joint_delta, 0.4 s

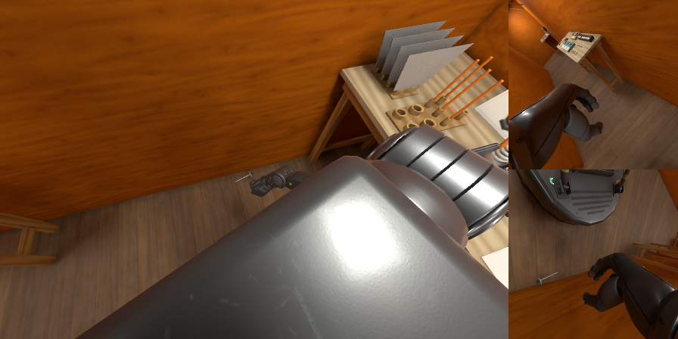R joints -5 28 -28 74 -133 30 58, 322 -266 509, 65 -23 -72, -24 84 -49, 32, tips 15 23 124, 24 70 125, 6 71 125, -10 40 66, -21 39 60. L joints 111 68 -89 124 69 -112 101, 399 356 1100, 0 0 -100, -58 -81 0, 28, tips 15 -25 124, 24 -68 125, 6 -68 125, -10 -40 66, -22 -39 60. Torso joints 305. Base. Head -35 63. Camera 57 -35 1375, 35 -26 -90, -57 -82 2

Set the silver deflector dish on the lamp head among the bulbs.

R506456566361714498523501t500500500i500500500m500501500r500500500l500500501 L500500500500500500500499t500499500i501500500m500500500r500500500l500500499 B500500500
